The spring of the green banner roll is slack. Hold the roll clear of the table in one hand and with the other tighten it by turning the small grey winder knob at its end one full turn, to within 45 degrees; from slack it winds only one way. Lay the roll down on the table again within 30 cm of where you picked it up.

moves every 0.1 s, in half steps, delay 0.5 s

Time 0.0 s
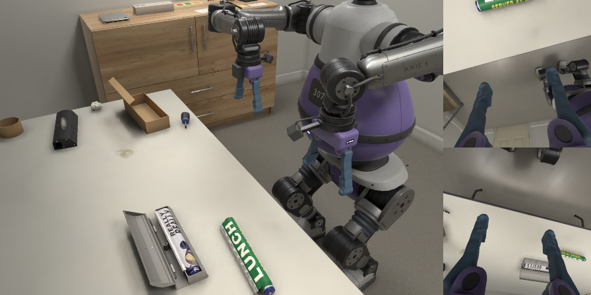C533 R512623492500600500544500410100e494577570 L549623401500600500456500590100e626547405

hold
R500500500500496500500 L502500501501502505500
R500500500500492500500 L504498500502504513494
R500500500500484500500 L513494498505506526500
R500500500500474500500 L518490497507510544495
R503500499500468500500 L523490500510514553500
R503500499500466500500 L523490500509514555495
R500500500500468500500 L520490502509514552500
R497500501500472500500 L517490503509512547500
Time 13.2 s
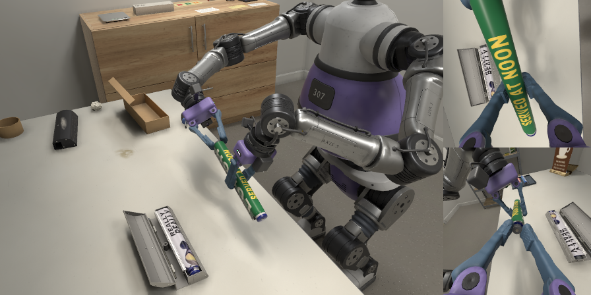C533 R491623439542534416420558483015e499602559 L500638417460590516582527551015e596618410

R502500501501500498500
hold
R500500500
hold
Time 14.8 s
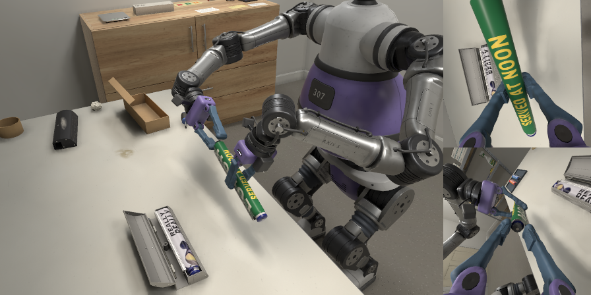C533 R490622441542534416449585509024e498600562 L500638417459590516581528551015e596618410

R486488531 L501576421481512470500
R492494516 L503582441482508475500
L500580461485506482500
L500570477490504489500
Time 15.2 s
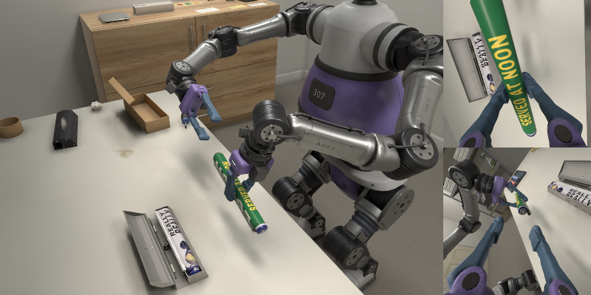C533 R484618452542534416449585509050e493598572 L500643403474596510588519544015e590612411

L500556488
L500540496
L500524500
L499510502
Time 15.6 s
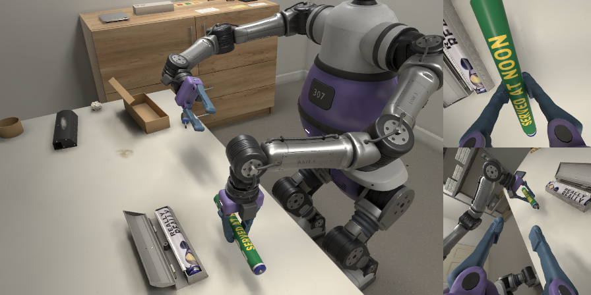C533 R482616457542534416449585509050e492597576 L500660390494600500593506536015e579609417

hold
hold
L502498501500500500535
L506498501500500500540
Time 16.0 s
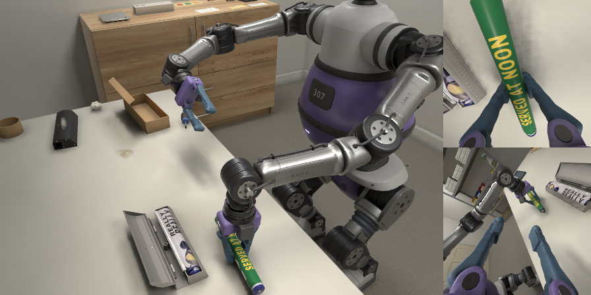C533 R482616456542534416449585509050e492597576 L500669389495600498593505536015e577611419

L510498503500500500540
L513496505500500500540
L513488505500500500517
L510478503
L506456501
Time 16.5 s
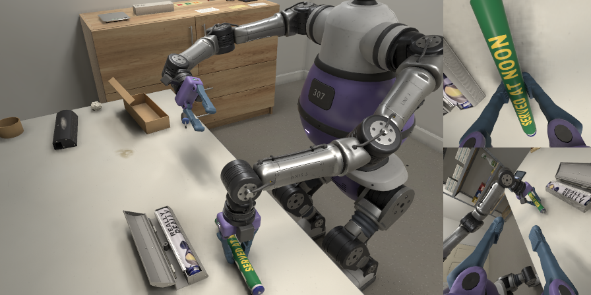C533 R482616456542534416449585509050e492597576 L500670389495600498593505536019e578612419

L503434502
L504418500
L504416500
L503430502
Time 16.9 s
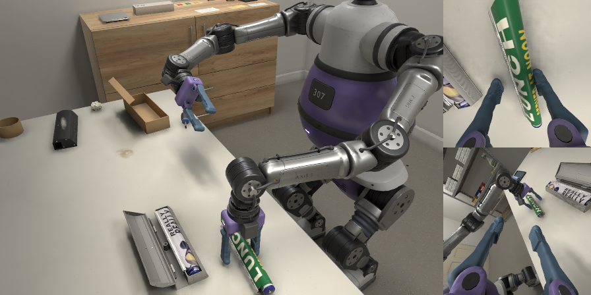C533 R482616456542534416449585509050e492597576 L503668390495600498593506536070e582613416

L503450502
L502474501
hold
hold
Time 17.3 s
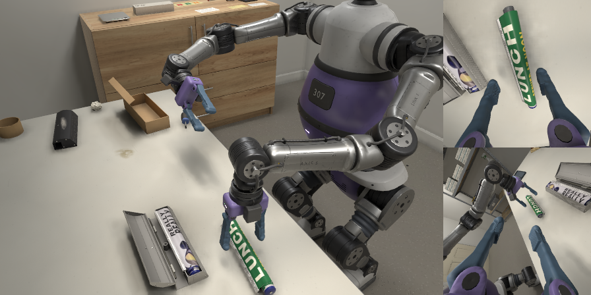C533 R482616456542534416449585509050e492597576 L504653390495600498593506536070e583608413

hold
hold
hold
hold
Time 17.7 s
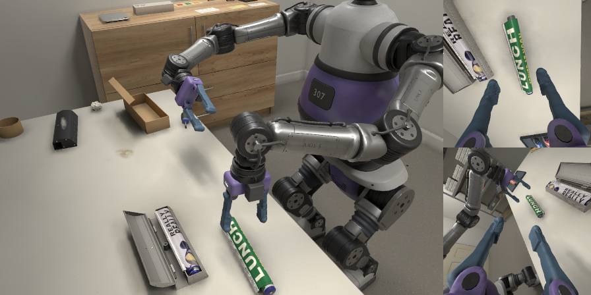C533 R482616456542534416449585509050e492597576 L504643390495600498593506536070e583605413

hold
hold
hold
hold
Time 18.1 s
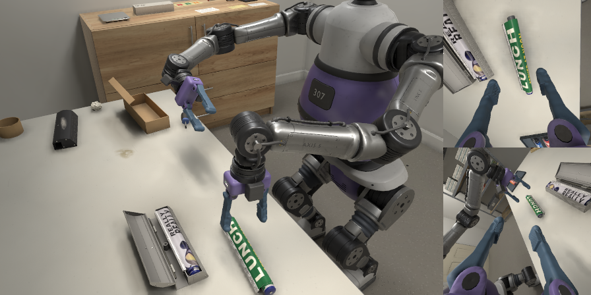C533 R482616456542534416449585509050e492597576 L504644390495600498593505536070e583605413

hold
hold
hold
hold
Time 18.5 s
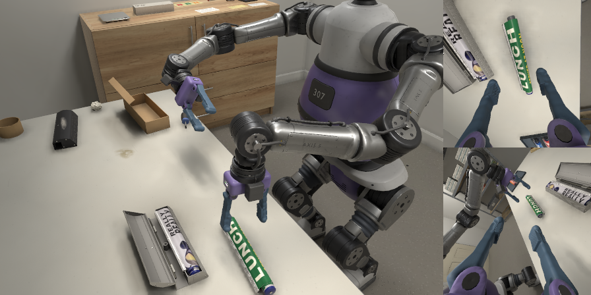C533 R482616456542534416449585509050e492597576 L504644390495600498593505536070e583605413

done
